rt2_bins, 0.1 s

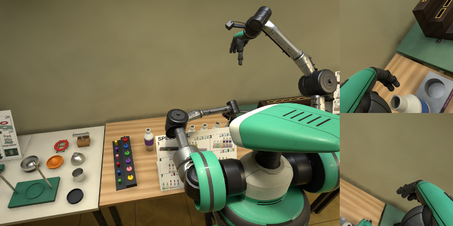R 496 -57 606, 0 0 -100, 100 -9 0, 96, tips 15 -12 123, 21 106 124, 4 106 125, -13 107 122, -28 104 102. L 520 -120 161, -1 1 -100, -92 40 1, 66, tips 15 -6 125, 24 -86 125, 6 -86 126, -10 -42 58, -22 -40 53. Base. Camera -334 378 1049, 74 -12 -66, -16 -99 0

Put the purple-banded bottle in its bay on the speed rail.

0 128 128 128 128 128 128 0 128 128 128 128 128 128 128 128 128 128 128 128 128 128 128 128 136 142 128 127 130 77 128 128 128 128 128 128 128 128 128 128 130 129 128 129 129 128 128 128
